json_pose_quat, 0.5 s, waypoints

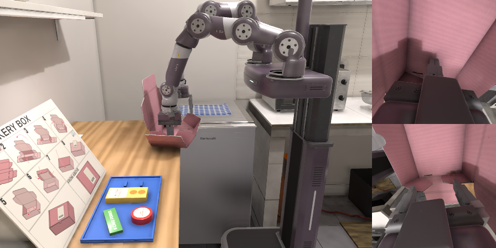R 439 -106 986, -9 1 -100, 99 -12 -9, 93. L 484 65 915, 0 0 -100, -100 6 0, 0. Base. Camera 430 1230 1378, -1 -95 -32, -100 2 -1
{"right": {"position": [0.439, -0.106, 0.986], "rotation": [0.035, -0.749, -0.661, 0.030], "gripper": 0.093}, "left": {"position": [0.484, 0.065, 0.915], "rotation": [0.000, -0.685, 0.729, -0.001], "gripper": 0.000}, "base": [0.000, 0.000, 0.000]}

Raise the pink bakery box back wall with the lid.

{"right": {"position": [0.455, -0.106, 0.969], "rotation": [0.006, -0.766, -0.643, 0.002], "gripper": 0.044}, "left": {"position": [0.483, 0.066, 0.907], "rotation": [-0.001, -0.685, 0.728, 0.001], "gripper": 0.005}}
